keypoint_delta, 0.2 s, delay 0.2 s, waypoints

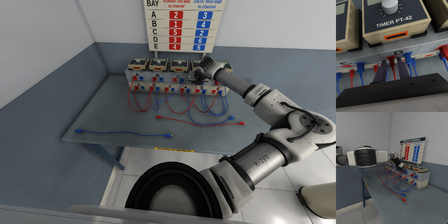R 178 420 607, 6 77 64, 100 -1 -8, 28. Base. Head 5 50. Camera 544, 0 76 64, 100 0 0

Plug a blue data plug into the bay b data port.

R513473465522499505520499492 B500500500 E498499
